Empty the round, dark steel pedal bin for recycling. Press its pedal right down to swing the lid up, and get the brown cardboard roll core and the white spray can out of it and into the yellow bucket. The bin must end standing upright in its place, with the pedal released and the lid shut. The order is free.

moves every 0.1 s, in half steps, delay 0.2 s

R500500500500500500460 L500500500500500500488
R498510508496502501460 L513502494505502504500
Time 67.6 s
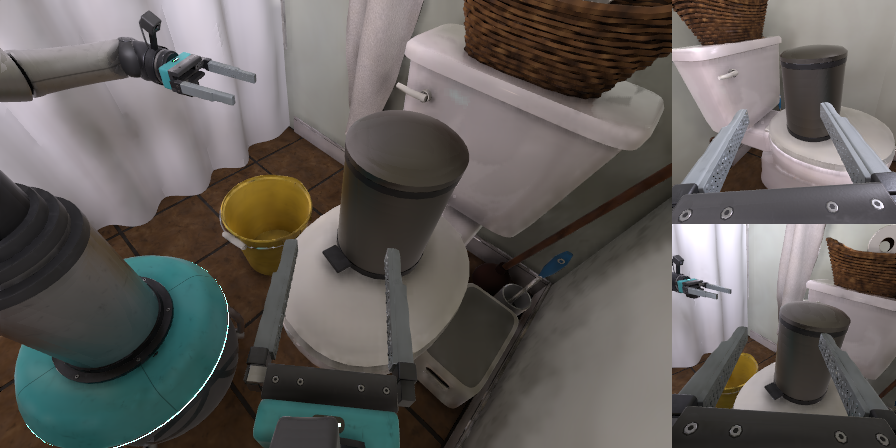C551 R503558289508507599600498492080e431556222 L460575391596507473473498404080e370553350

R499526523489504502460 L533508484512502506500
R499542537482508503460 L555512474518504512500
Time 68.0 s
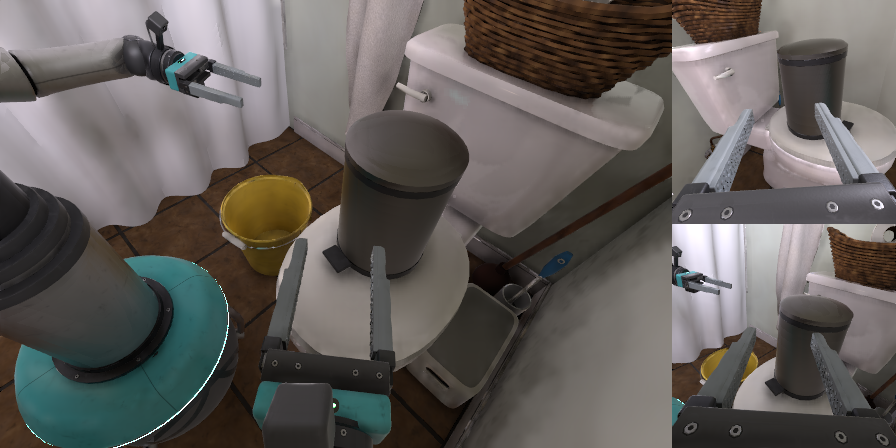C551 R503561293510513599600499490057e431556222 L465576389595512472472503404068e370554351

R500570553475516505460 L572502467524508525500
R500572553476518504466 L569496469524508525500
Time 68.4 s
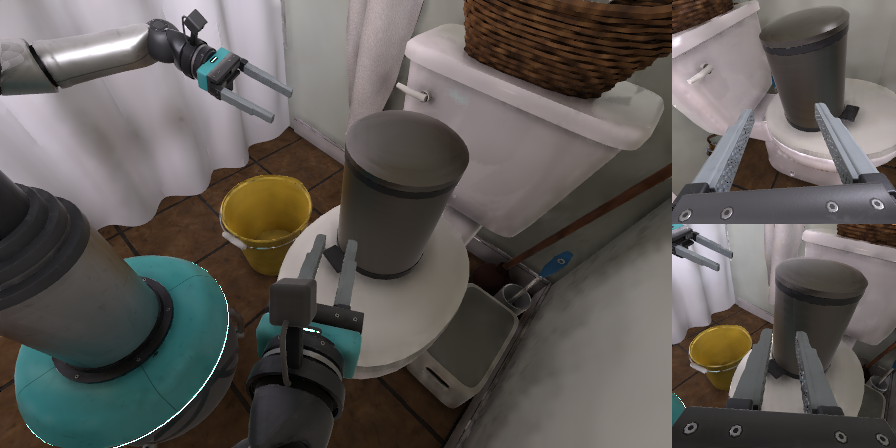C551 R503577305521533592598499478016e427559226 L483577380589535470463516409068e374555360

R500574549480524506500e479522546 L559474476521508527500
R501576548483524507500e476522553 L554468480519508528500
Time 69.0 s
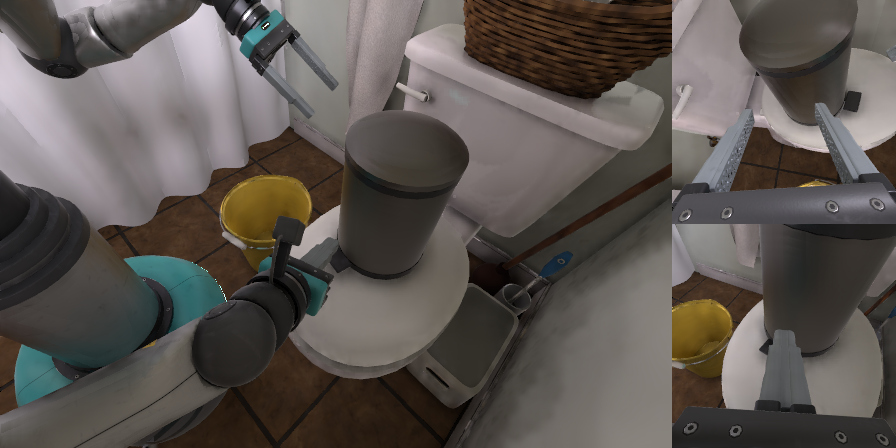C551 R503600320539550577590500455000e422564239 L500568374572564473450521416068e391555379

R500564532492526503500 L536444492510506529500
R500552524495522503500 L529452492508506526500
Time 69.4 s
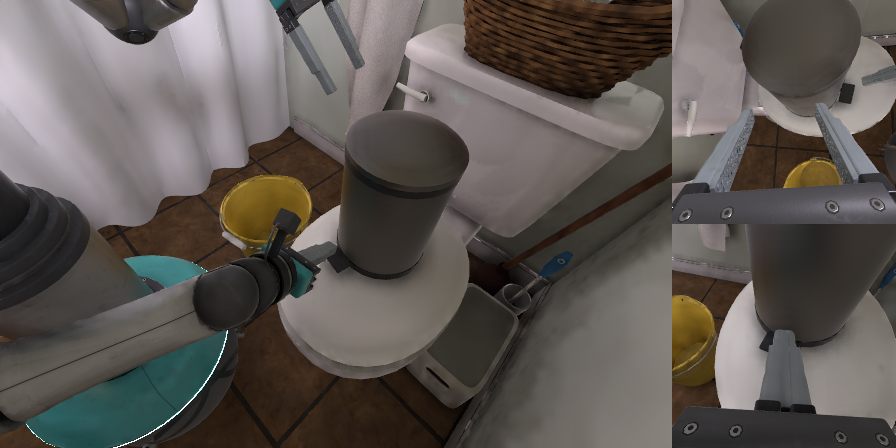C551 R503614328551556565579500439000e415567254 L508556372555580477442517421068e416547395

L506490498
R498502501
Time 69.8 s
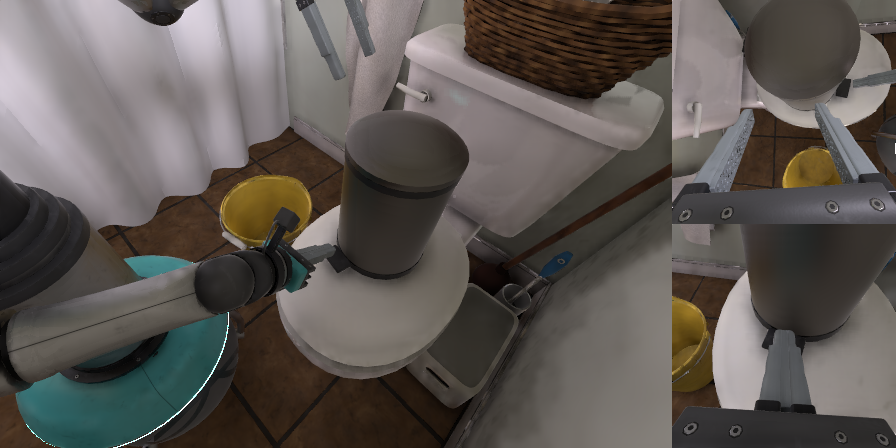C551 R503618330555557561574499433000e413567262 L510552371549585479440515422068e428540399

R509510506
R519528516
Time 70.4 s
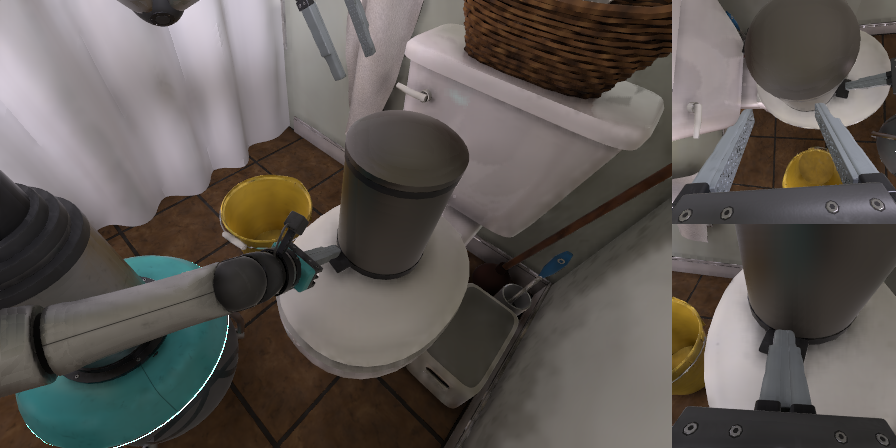C551 R506625333555557561575499433000e419566264 L510552371549585479440515422068e428540399

R500522500
R499522498
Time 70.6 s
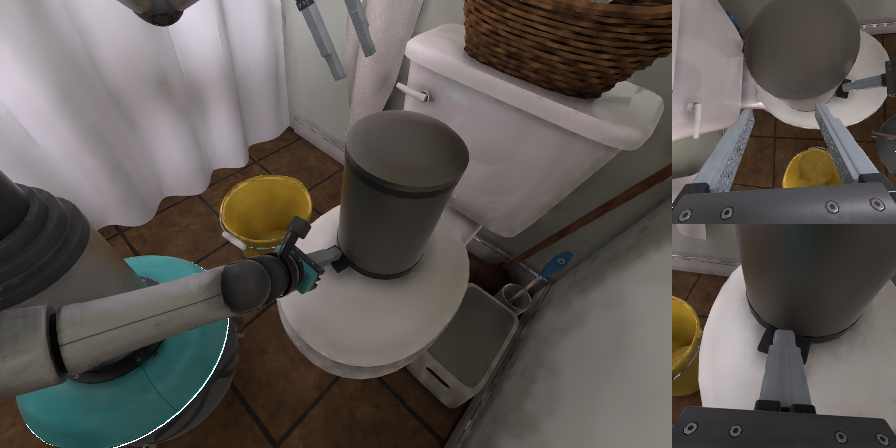C551 R507627333555557561575499433000e421566264 L510552371549585479440515422068e428540399

R495530496
R492538496
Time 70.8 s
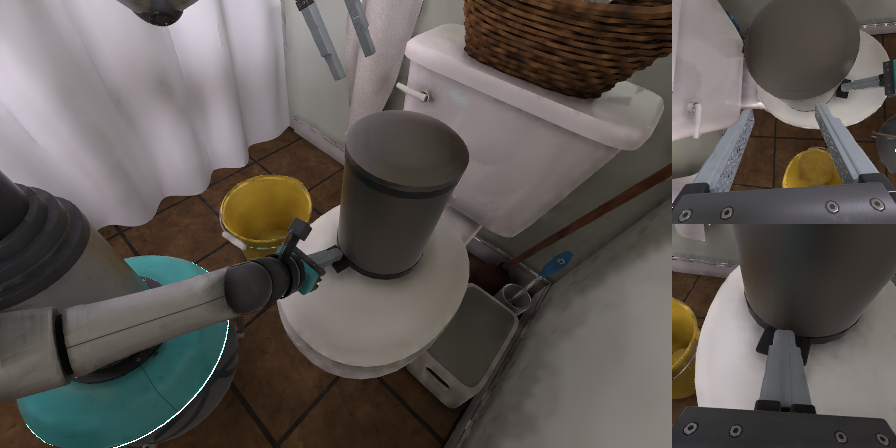C551 R507627334556556561574499433000e422566264 L510552371549585479440515422068e428540399

R491538494
hold
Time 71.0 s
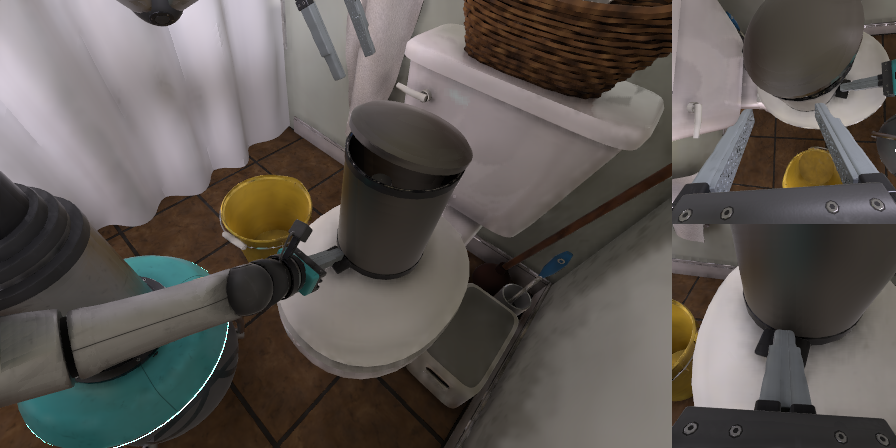C551 R508628334556555562574499433000e424566263 L510552371549585479440515422068e428540399

hold
L500500500
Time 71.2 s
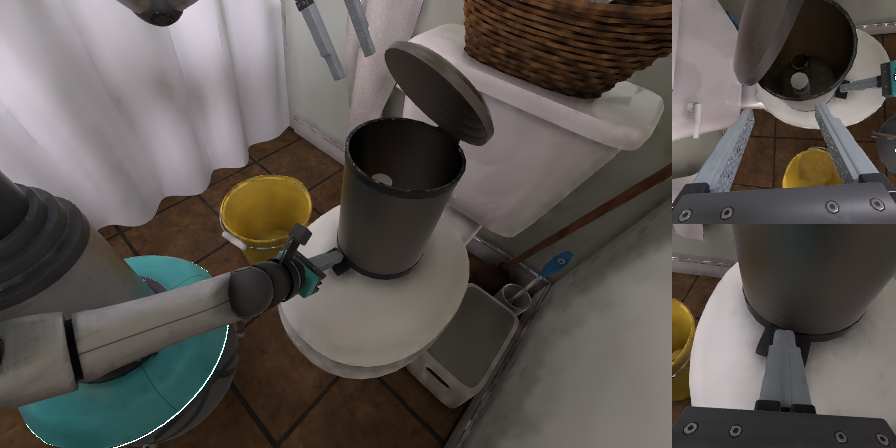C551 R507631334556555562574499433000e425565263 L510552371549585479440515422068e428541399

hold
hold
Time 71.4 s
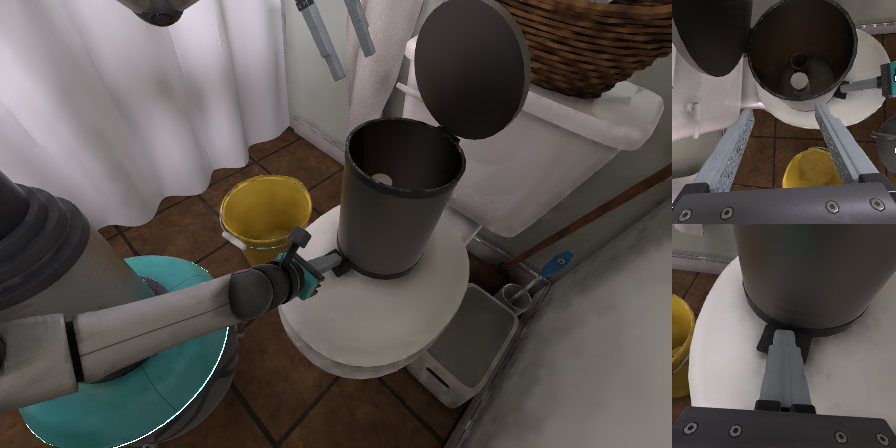C551 R507632333556556561574499433000e426565262 L510552371549585479439515422068e428541399

hold
hold
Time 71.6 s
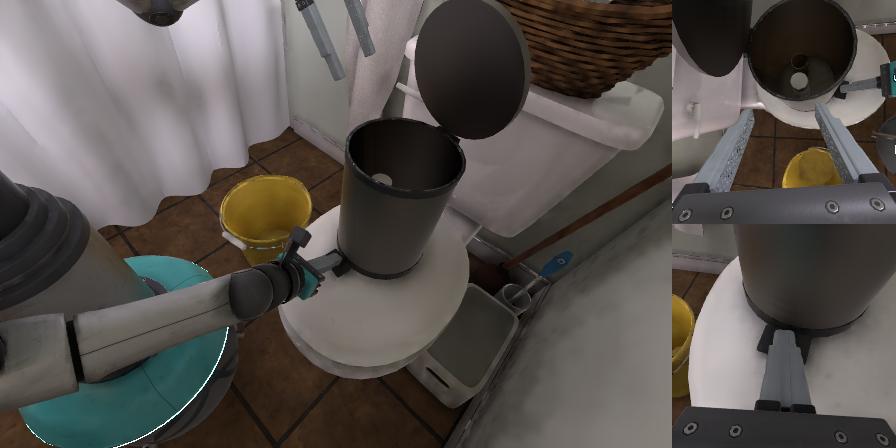C551 R507632333556556561574499433000e426565262 L510552371549585479440515422068e428541399

L514514485504504509500
L529528468507506517500
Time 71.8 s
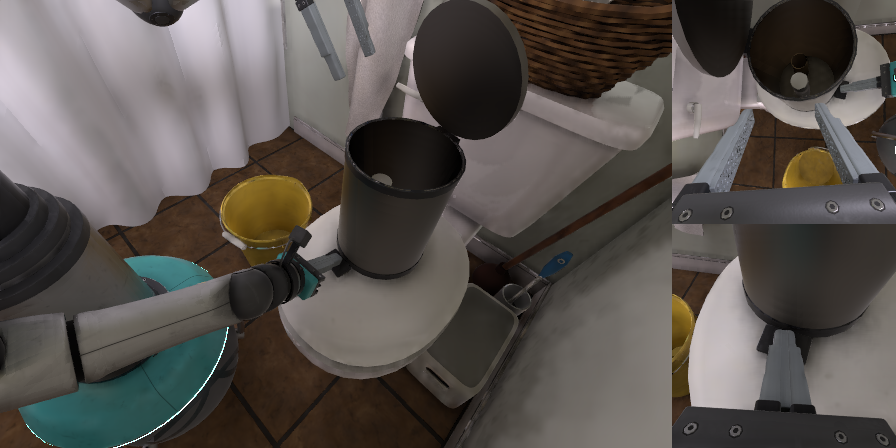C551 R507632333555556561574499433000e426565263 L510552371549585479440515422068e428541399

L543538453510506522500
L547546448513508525500
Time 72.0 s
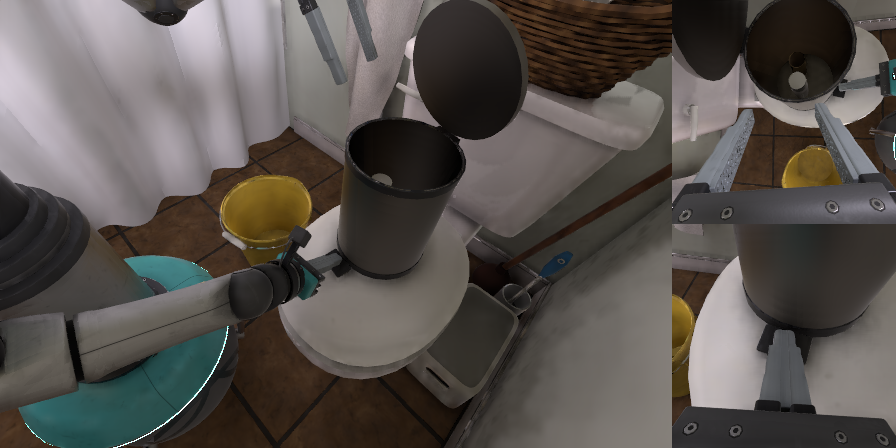C551 R507632333556556561574499433000e426565263 L513555368543588480437513424068e434539398

L550556449514508527500
L544564455515504529500
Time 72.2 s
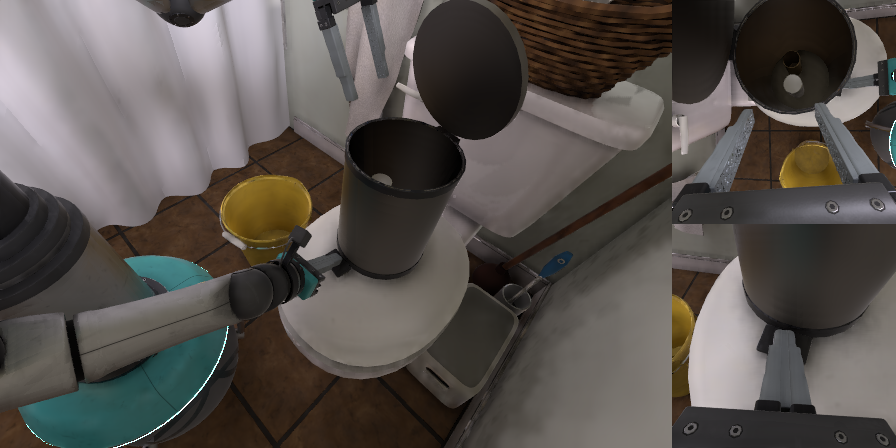C551 R507632333556556561574499433000e426565263 L517558364536591482435512425068e438539396

L535570466515500529500
L527578476515498529500
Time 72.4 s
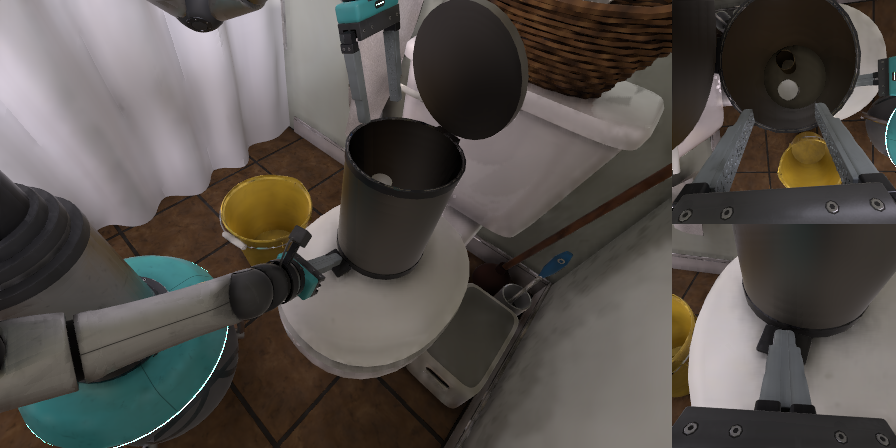C551 R507632333556556561574499433000e425565263 L522565358526596486431508428068e448538390

L516584491514494527500
L507582503513490523500
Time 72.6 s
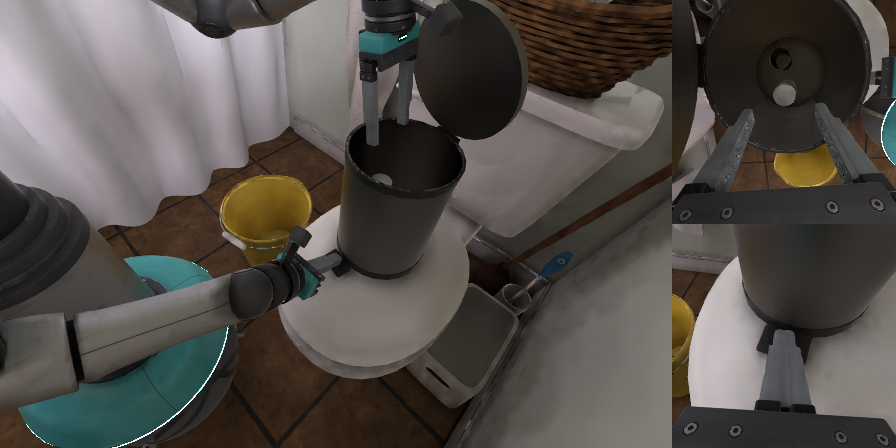C551 R507632333556556561574499433000e425565263 L526575355512599493431504428068e458538380

L500568510510490518500
L498548511508492512500
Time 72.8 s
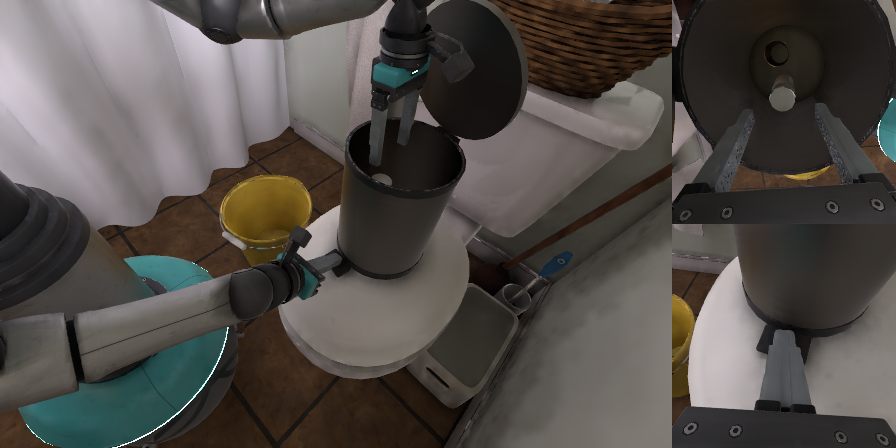C551 R507632333556556561574499433000e425565263 L527582355505600498433502426068e460537377

L498524508
L500508500501498502500
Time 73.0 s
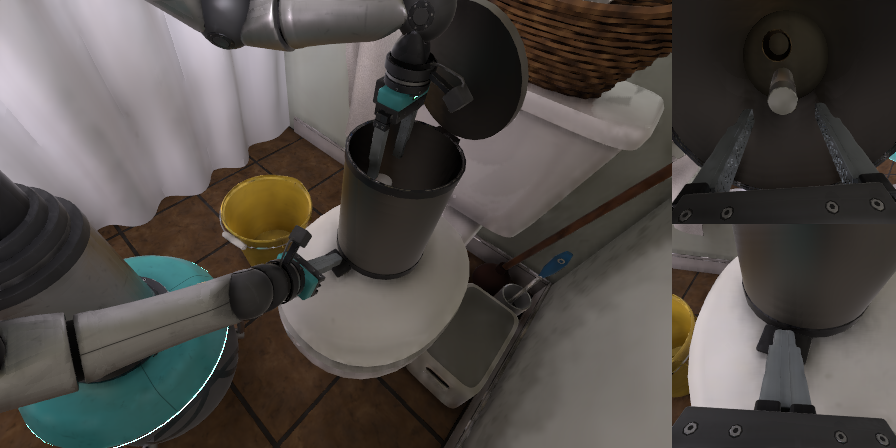C551 R507632333556556561574499433000e425565263 L527589356498600502436500423068e463538373

L500502500
hold
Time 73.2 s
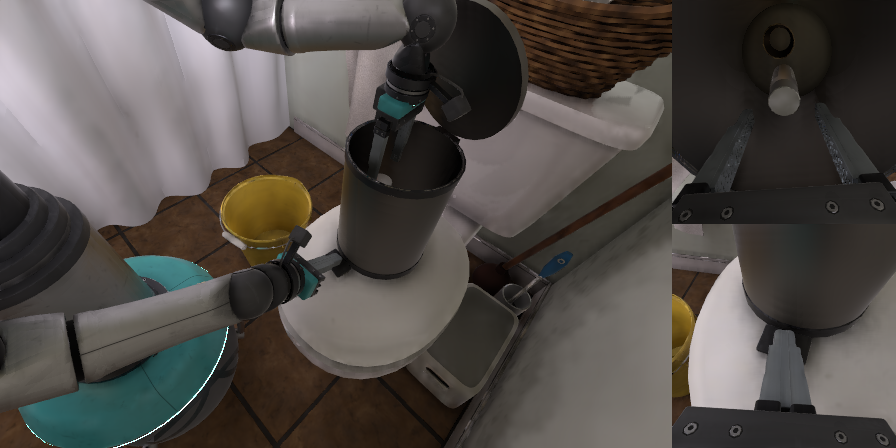C551 R507632333556556561574499433000e426565263 L527590356497600502436500423068e463538372

hold
hold
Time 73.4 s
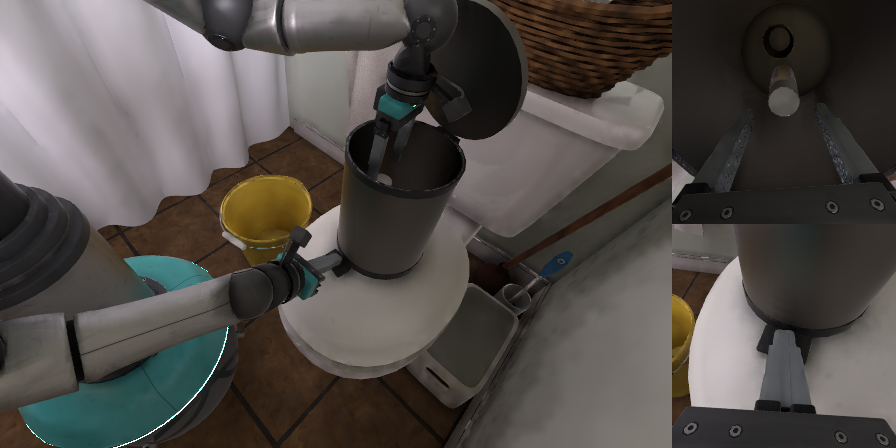C551 R507632333555556561574499433000e426565263 L527590356497600502436500423068e463538372

L502524499
L502546499
L499556498
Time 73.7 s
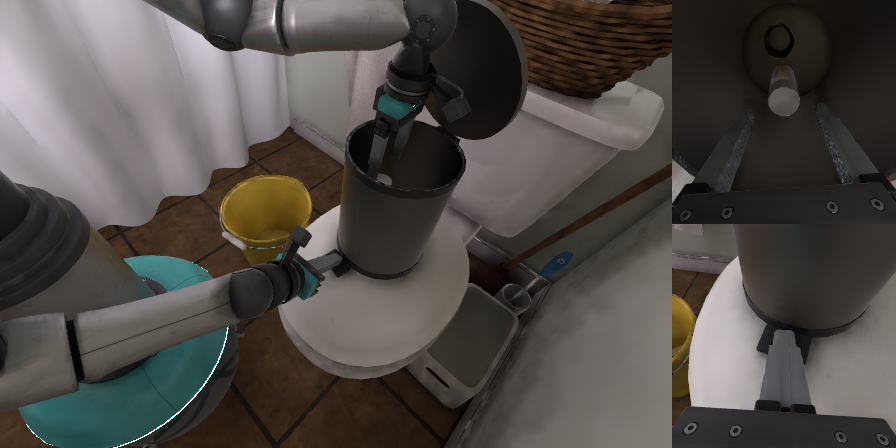C551 R507632333555556561574499433000e426565263 L527590356497600502436500423068e463538372

L500554500
L500556500
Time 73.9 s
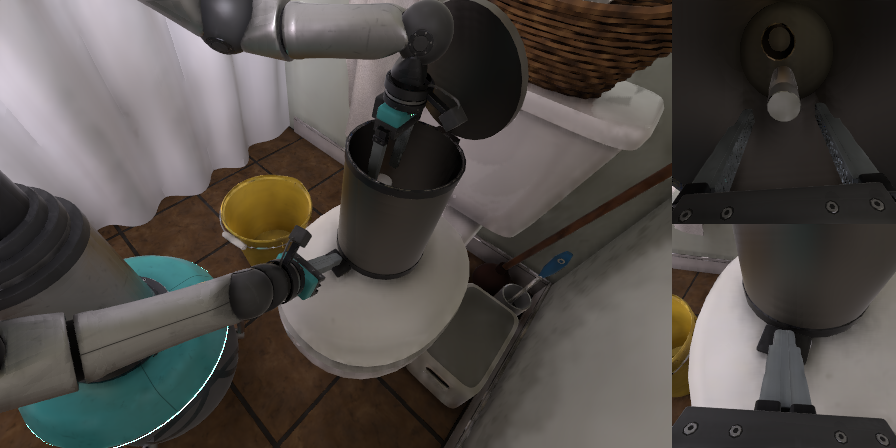C551 R507632333555556561574499433000e426565263 L527596356497600502437500423068e463539370

L500552500
L500548500
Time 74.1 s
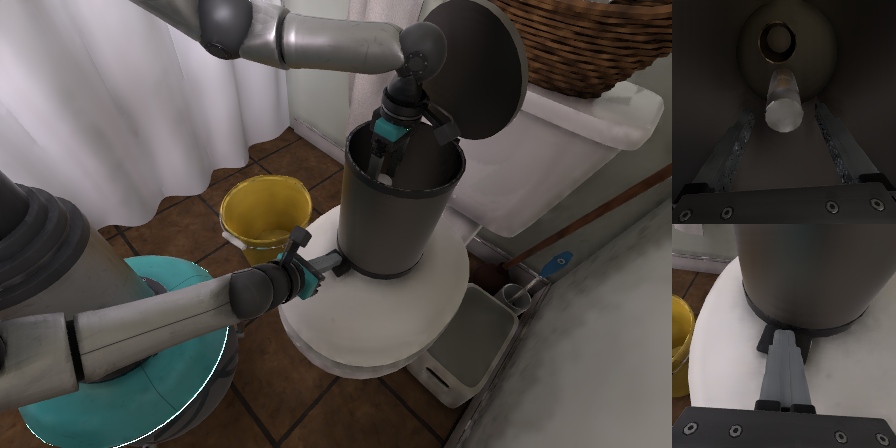C551 R507632333555556561574499433000e426565263 L527601356497600502436500423068e462540370

L500542500
L500524500
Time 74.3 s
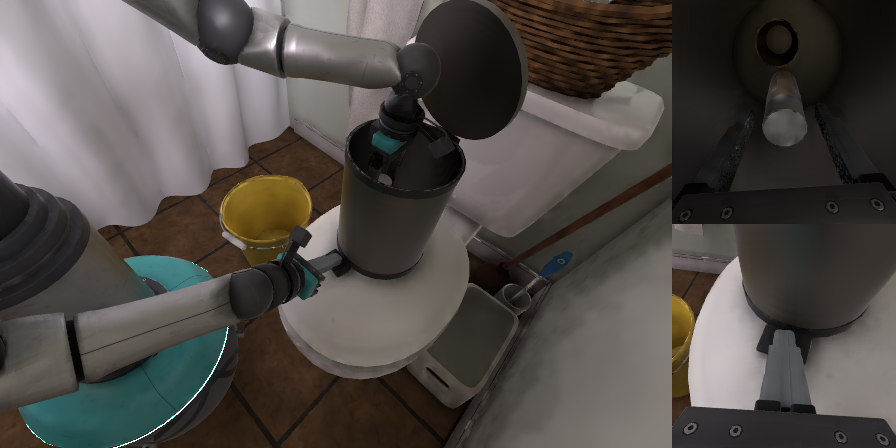C551 R507632333555556561574499433000e426565263 L527607356497600502436500423068e462541368

hold
hold
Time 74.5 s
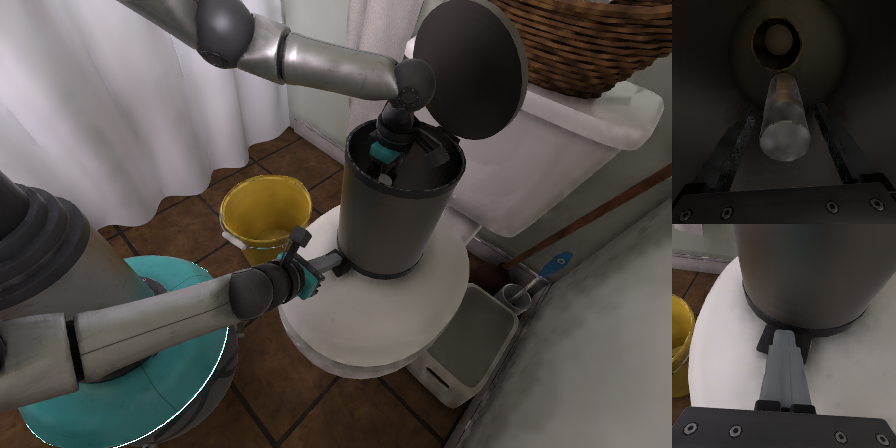C551 R507632333555556561574499433000e426565263 L527611356497600502436500423068e463542366

hold
L500502500500500500460
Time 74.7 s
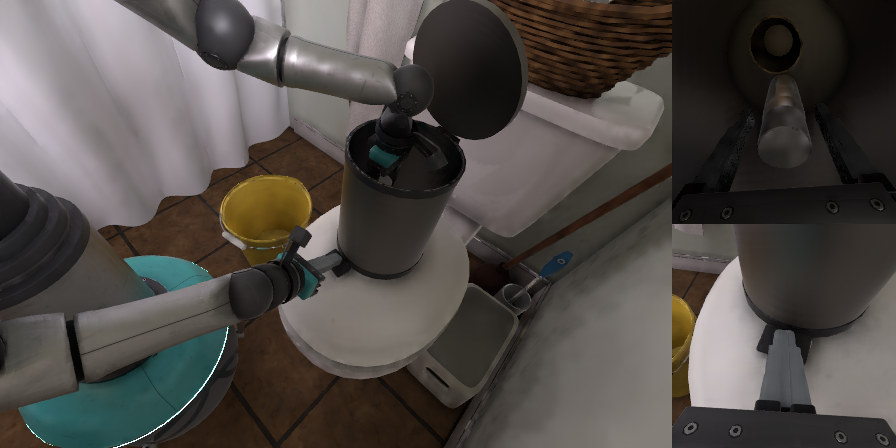C551 R507632333555556561574499433000e426565263 L527612356497600502436500423068e462542366

L500502500500500500460
L500500500500500500460
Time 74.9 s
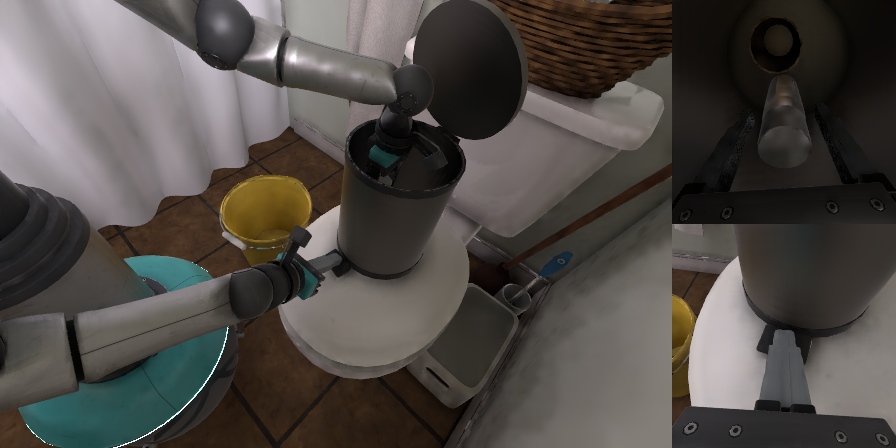C551 R507632333555556561574499433000e426565263 L527612356497600502436500423062e462542366

L500500500500500500460
L500500500500500500460
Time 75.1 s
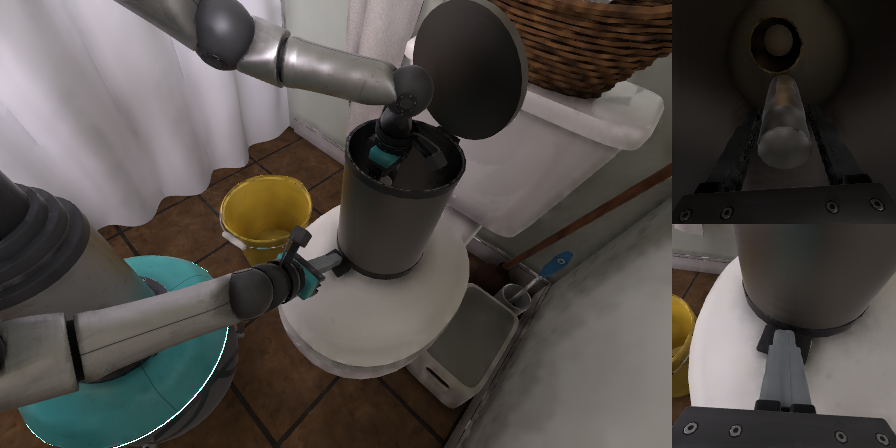C551 R507632333555556561574499433000e426565263 L527612356497600502436500423049e462542366

L500500500500500500490
L501496502500500500490
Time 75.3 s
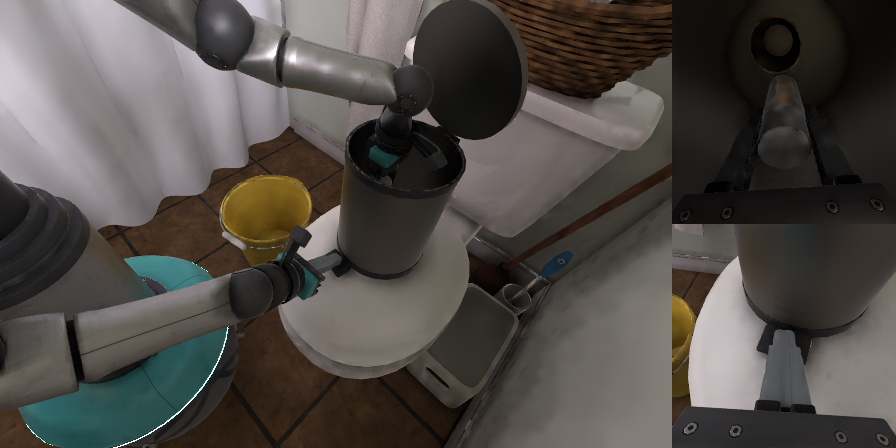C551 R507632333555556561574499433000e426565263 L527612356497600502436500423044e462542366

L501472502500500500490
L502442499e500488522
L502422499e502484528
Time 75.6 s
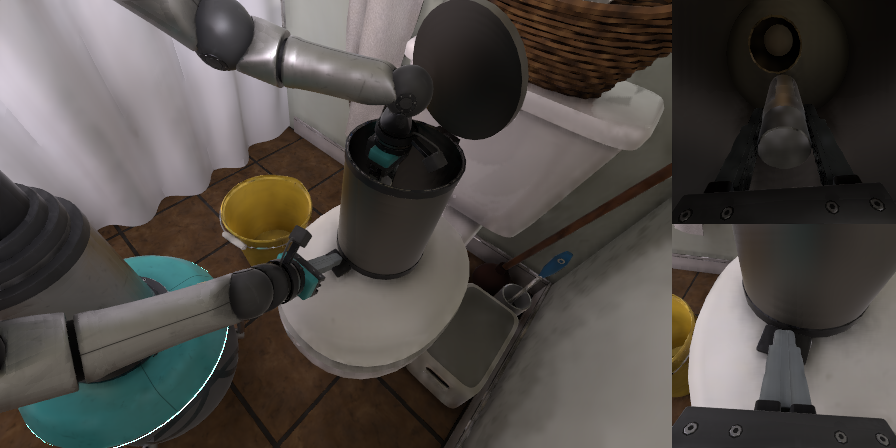C551 R507632333555556561574499433000e426565263 L527612356497600502436500423044e462542367

L500412500499500498500
L498404501494502492500
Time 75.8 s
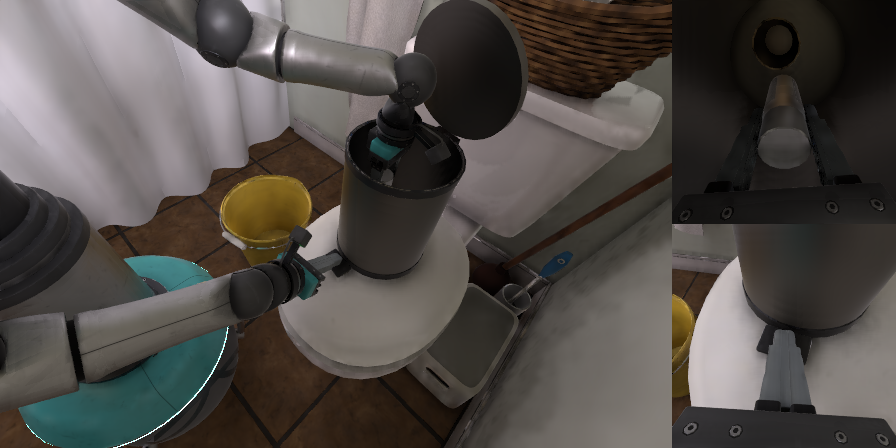C551 R507632333555556561574499433000e426565263 L527606356498600502436500423044e462541369

L494400502491504484500
L487400502489506476500
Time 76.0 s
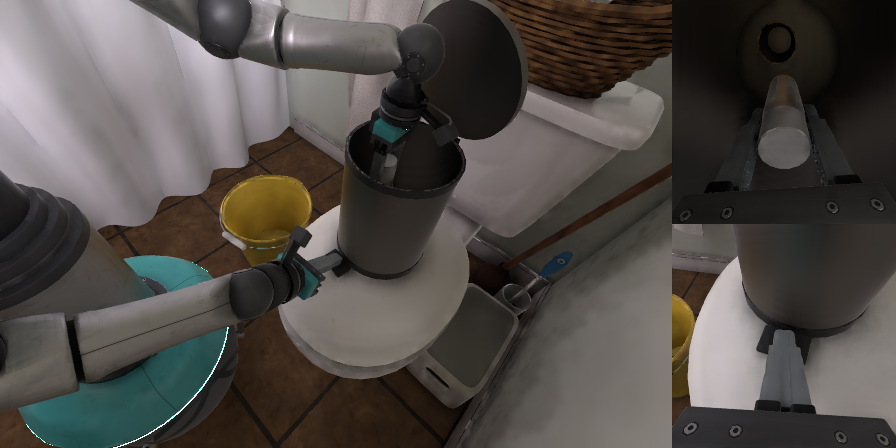C551 R507632333556556561574499433000e426566263 L527597356498600502436501423044e462540372

L484400501488508472500
L484396501486510469500e460494552
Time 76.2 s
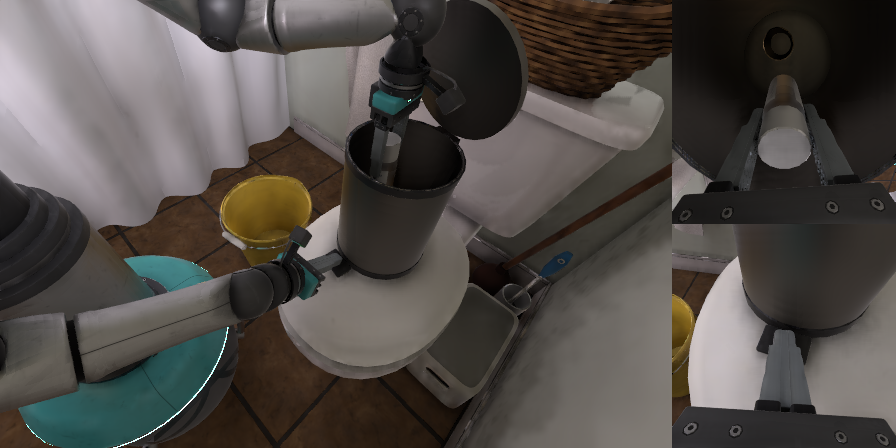C551 R507632333555556561574499433000e425565263 L526584356507600498435503424044e458540379

L484396501484510467500e461490549
L482400505484508467500e460492544
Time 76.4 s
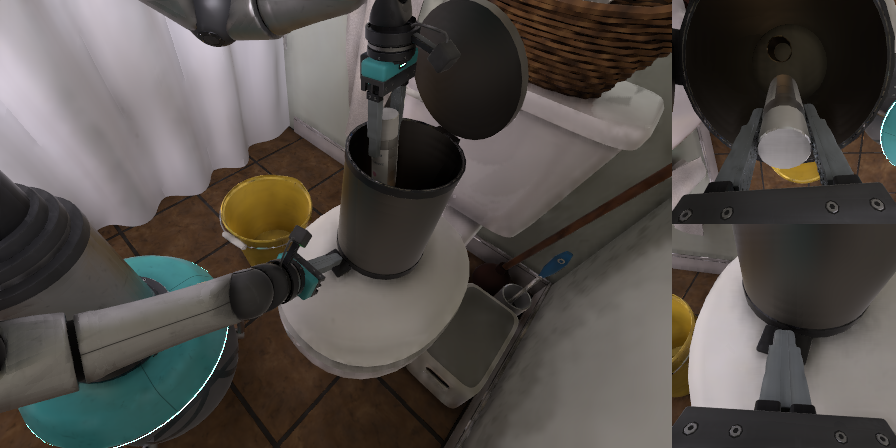C551 R507632333555556561574499433000e426565263 L524573356518598493433507426044e453539384

L478408510484506467500
L471426525484500467500
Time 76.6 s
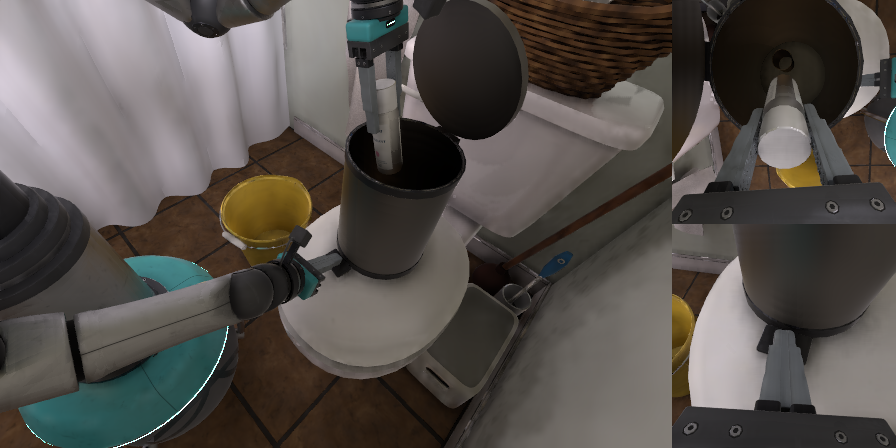C551 R507632333555556561574499433000e426565263 L522564357527596488432510428044e451539387

L464444542484492467500
L456468560486486469500
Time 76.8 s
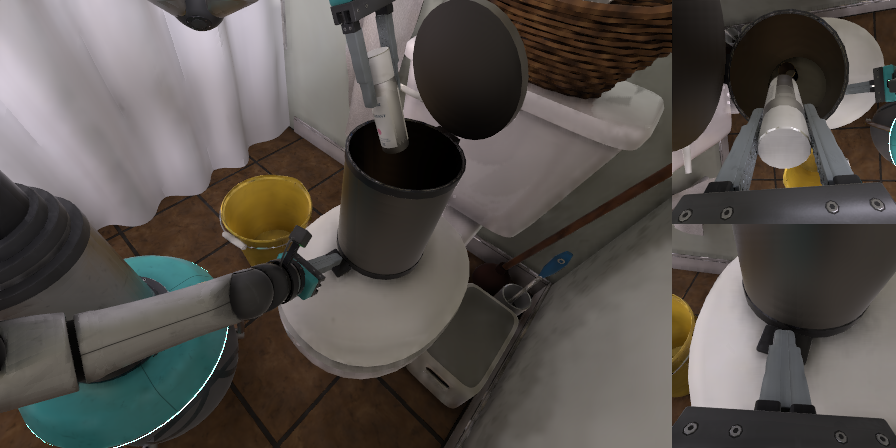C551 R507632333555556561574499433000e426565263 L520554358538591482432515429044e446538392

L450492571486482473500
L445514579487476477500
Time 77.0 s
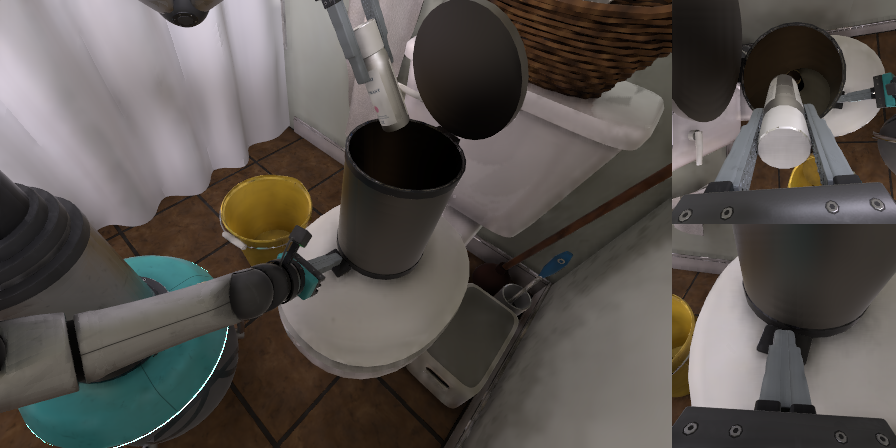C551 R507632333555556561574499433000e426565263 L516548362550584478436519426044e437539396

L442532579488472482500
L440550571488470486500
